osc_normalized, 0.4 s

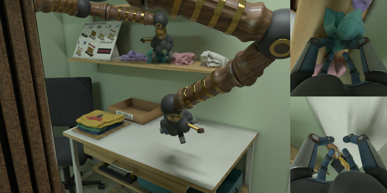R 543 -203 159, 69 31 -65, -59 76 -27, 46, tips 0 -33 179, 33 0 179, 0 33 179, -33 0 179. L 911 118 426, 58 33 -75, 11 88 47, 48, tips 0 33 179, 34 0 179, 0 -34 179, -34 0 179. Base. Camera -357 -725 617, 76 59 -28, 61 -79 -4

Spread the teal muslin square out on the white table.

[0.000, 0.000, 0.000, 0.000, 0.000, 0.000, 0.53, 0.000, 0.000, 0.000, 0.000, 0.000, 0.000, 0.000, 0.000, 0.000, 0.000, 0.000, 0.000, -0.007, 0.003, -0.025, 0.000, 0.000, 0.000, 0.97, 0.000, -0.115, -0.057, -0.154, 0.000, -0.081, 0.000, 0.163, -0.083, 0.157, 0.000, -0.080, 0.000, 0.000, 0.000]
